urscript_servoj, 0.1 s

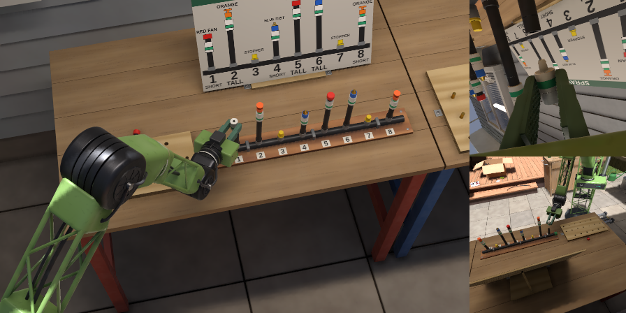R joints 17 50 106 -10 -52 2, 1045 -260 149, 96 -14 -25, 14 99 -4, 20. Torso joints 641. Base. Camera 92 -615 1736, 47 18 -87, 33 -94 -1
servoj([0.2905, 0.8641, 1.8535, -0.1778, -0.8990, 0.0387])
rq_move(207)
set_torso([0.641])
set_base([0.000, 0.000, 0.0000])

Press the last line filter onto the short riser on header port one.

servoj([0.2914, 0.8966, 1.8469, -0.1575, -0.9578, 0.0610])
rq_move(255)
set_base([0.000, 0.000, 0.0003])
